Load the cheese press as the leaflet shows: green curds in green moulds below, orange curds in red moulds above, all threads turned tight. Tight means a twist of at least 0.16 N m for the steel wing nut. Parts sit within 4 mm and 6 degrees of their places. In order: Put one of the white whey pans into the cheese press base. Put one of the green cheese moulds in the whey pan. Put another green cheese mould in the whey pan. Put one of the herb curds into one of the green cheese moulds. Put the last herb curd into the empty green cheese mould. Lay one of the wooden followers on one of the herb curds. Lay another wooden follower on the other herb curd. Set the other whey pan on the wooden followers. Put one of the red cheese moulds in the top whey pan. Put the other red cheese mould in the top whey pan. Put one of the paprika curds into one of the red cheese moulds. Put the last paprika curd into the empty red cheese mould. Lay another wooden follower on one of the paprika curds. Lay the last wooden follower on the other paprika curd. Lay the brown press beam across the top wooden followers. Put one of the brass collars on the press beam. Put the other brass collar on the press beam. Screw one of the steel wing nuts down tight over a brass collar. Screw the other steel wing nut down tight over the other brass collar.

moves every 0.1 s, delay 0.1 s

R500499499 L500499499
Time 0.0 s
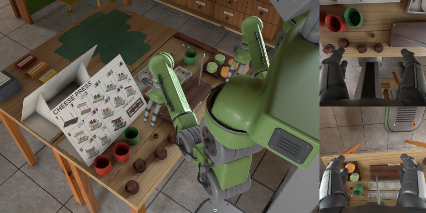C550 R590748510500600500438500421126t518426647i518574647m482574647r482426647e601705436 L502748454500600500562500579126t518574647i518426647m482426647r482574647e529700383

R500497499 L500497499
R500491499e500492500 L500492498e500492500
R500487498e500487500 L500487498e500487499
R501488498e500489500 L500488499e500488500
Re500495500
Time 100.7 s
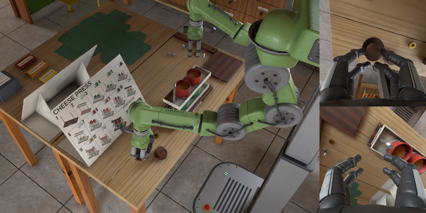C550 R541745550501600499484499401050t519466646i518532646m482533646r482468646e602695505 L484768424499600500539500592029t518523646i518478646m482488644r482511644e560703408

R530520550501521501500t500501500i500499500m500499500r500501500 L508462551500509499500
R537522546501517500500i500501500m500500501r500499500 L509471557500510499500
R540524542502514500500i500499500m500499500r500501500 L511478560500510499500
R540527539502513500500 L513482561501510499500e488489519
R539530537501511500500 L516484561501510499500
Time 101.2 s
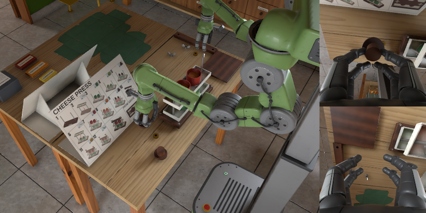C550 R559757574500600499454499411049t519467647i518532646m482532647r482467646e606699513 L489753454500600499554501584029t518523646i518478646m482488644r482511644e555697415

R535531531501509500500 L518484560501510500500
R529530525502508500500 L521485559501510500500
R518524515502505500500 L525484558501510500500
R509516507 L527483556501509500500
R504508501e500506501 L529481553501509500500
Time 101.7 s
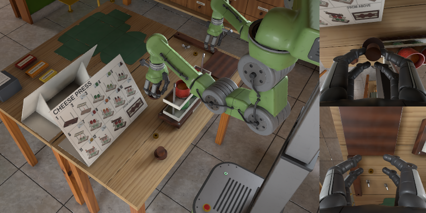C550 R571771586500600499444499417049t519467647i518532646m482532646r482467646e608703518 L500745486499600499568501573029t518523646i518478646m482488644r482511644e551692428

R502503499501500500500e500505500 L533481550501509499500
Re500502500 L540482546501510499500
R500499498 L547486539501511500500
L555494527501513500500
L559502515501514500500
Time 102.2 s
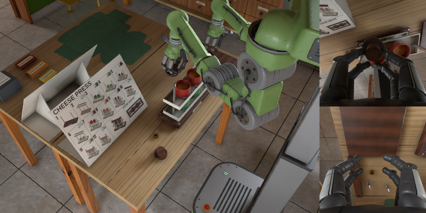C550 R572772586500600500444500417049t519467647i518532646m482532646r482467646e608704518 L522738508499600499581501558029t518523646i518478646m482488644r482511644e555688440

L557508505501514499500
L549512498501512499500
L533512496501508499500
L519510496500504499500
L508505498500502499500
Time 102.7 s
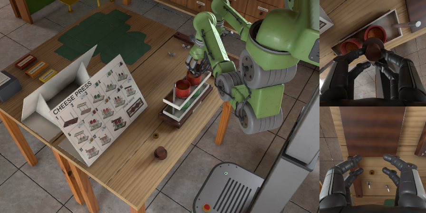C550 R572772586500600500444500417049t519467647i518532646m482532646r482467646e608704518 L544743509499600500591500542029t518523646i518478646m482488644r482511644e564692435

hold
L501500499
L501500498
hold
hold
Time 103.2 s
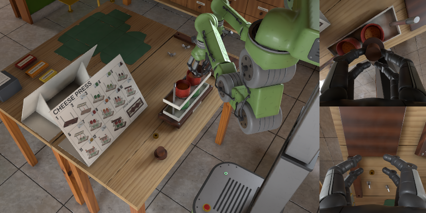C550 R572772586500600500444500417049t519467647i518532646m482532646r482467646e608704518 L545744509500600500591500542029t518523646i518478646m482488644r482511644e564693435

hold
hold
L499499498
R499499498 L499499497
hold
hold
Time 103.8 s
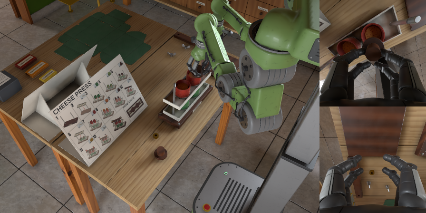C550 R571772586500600500444500417049t519467647i518532646m482532646r482467646e608704518 L545744509500600500591500542029t518523646i518478646m482488644r482511644e564693435

hold
L497501506
L494502512
L493504513
L495507511500500500500
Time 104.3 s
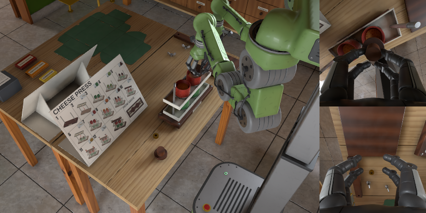C550 R571772586500600500444500417049t519467647i518532646m482532646r482467646e608704518 L543745513500600500591500542029t518523646i518478646m482488644r482511644e562692439

L497510506
L499512502
L500512499
L500511498t500495499i500508498
L500507498t500498500i500503500
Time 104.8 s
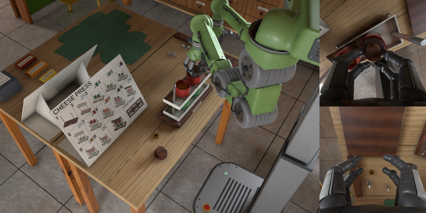C550 R571772586500600500444500417049t519467647i518532646m482532646r482467646e608704518 L542751515500600499591500542029t518523646i518478646m482488644r482511644e562695441

L500503499t500501500i500499500m500499500r500501500
L501500499500500500500t500501500i500499500m500498500r500502500
L501498499t500502499i500498499m500497500r500503500
L501492498t500502499i500498499m500497500r500503500
L500485498t500506500i500494500m500492501r500508501
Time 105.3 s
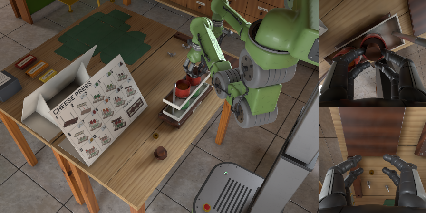C550 R571772586500600500444500417049t519467647i518532646m482532646r482467646e608704518 L542752516500600499591500542034t518525646i518476646m482486644r482513644e562694441

L498475497t500506501i500493501m500486502r500514502
L493470495500498500500t500504501m500486502r500514502
L480472489500494500500i500497500r500511502
L464479481500490500500r500506501
L452489473500487500500m500497501
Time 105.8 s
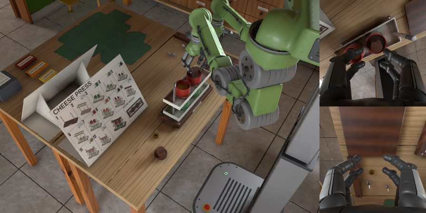C550 R572772586500600500444500417049t519467647i518532646m482532646r482467646e608704518 L538741513500600500589500545046t518531647i518469647m482472646r482528646e560690440

L446497468499484500500
L446506464499483500500m500499500
L449513462500483501500
L454517457500484501500
L459518453500485501500t500499500i500501500
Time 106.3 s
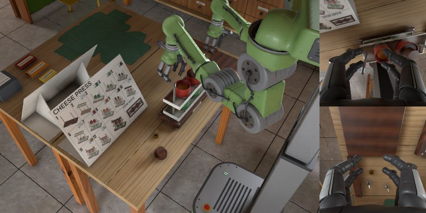C550 R571772586500600500444500417049t519467647i518532646m482532646r482467646e608704518 L508742495501600500571499571046t518531647i518469647m482470646r482530646e552692431

L465519448499487501500
L469518444499489501500
L474519442500491501500
L478521442500492501500
L481525442499492501500
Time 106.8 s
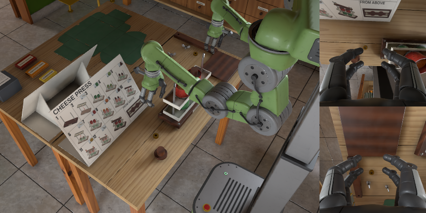C550 R571772586500600500444500417049t519467647i518532646m482532646r482467646e608704518 L491752466500600501554499584045t518530647i518470647m482469646r482530646e553698418

L483529445499493501500
L486534453499494500500e504508487
L490535463500495500500
L495529478
L498520491
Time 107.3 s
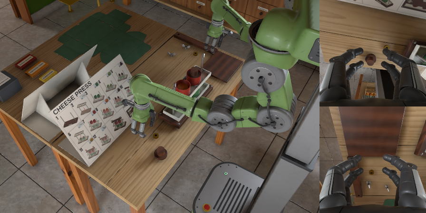C550 R571772586500600500444500417049t519467647i518532646m482532646r482467646e608704518 L483768442501600501544499590044t518530647i518470647m482469646r482530646e554703412

L500509498
L501503499
L501500499
hold
B500499501
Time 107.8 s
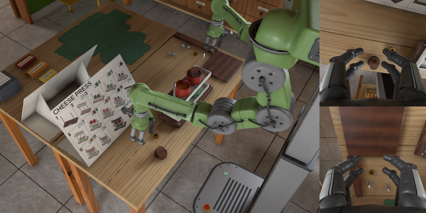C550 R571772586500600500444500417049t519467647i518532646m482532646r482467646e608704518 L483772441500600501544499590044t518530647i518470647m482469646r482530646e554703412

B501493506
B504481515
B508467525
B510457534
R503503506 B512450539
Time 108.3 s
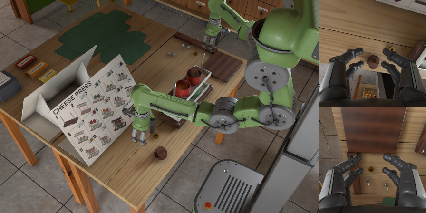C550 R566771591500600501449501414049t519467647i518532646m482532646r482467646e606704530 L486772442500600501539499592044t518530647i518470647m482469646r482530646e560703420

B512448540
B512451538
B510458534
B507468526
B504481516
